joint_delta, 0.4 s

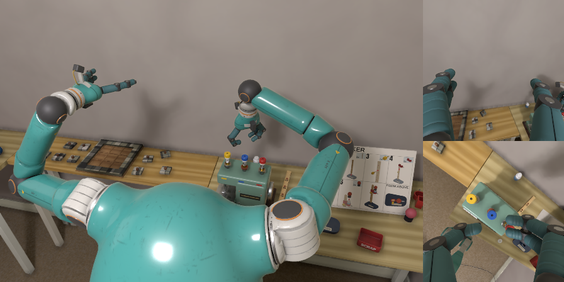R joints 101 46 -52 97 80 -101 121, 535 -64 299, 22 7 -97, 62 -78 8, 36, tips 0 -27 129, 12 27 130, -12 27 130. L joints 37 71 52 142 -110 84 -55, 416 342 567, 98 -17 -7, -17 -99 -2, 126, tips 0 75 145, 12 -74 147, -12 -74 147. Torso joints 430. Base. Camera -401 -199 985, 78 22 -59, 24 -97 -4

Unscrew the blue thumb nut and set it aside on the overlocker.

R517471442408555497610494t500503500i500496500m500496500 L499498499500499499499500 B500500500
